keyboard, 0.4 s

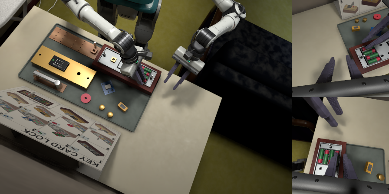R 136 952 388, 39 91 -17, -42 0 -91, 20. L 268 921 365, -31 85 -42, -80 0 59, 41. Base. Camera 1044, 15 94 30, 99 -16 0

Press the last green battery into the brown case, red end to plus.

R> a3 f22 s1 j2 x1
